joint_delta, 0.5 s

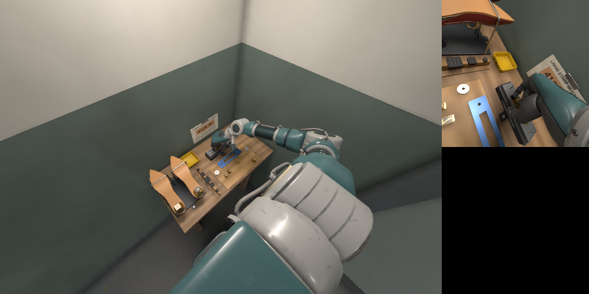R joints 4 60 -25 86 84 -39 -42, 464 -359 882, 0 -1 -100, 81 59 -1, 14, tips 15 27 124, 15 67 125, 6 44 74, -10 40 66, -21 39 59. Torso joints 871. Base. Head -42 55. Camera 106 -55 1581, 42 -38 -82, -67 -74 0

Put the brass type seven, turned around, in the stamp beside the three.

R585468476400651211008499t500500500i500499500m500500500r500500500l501500500 B500500500
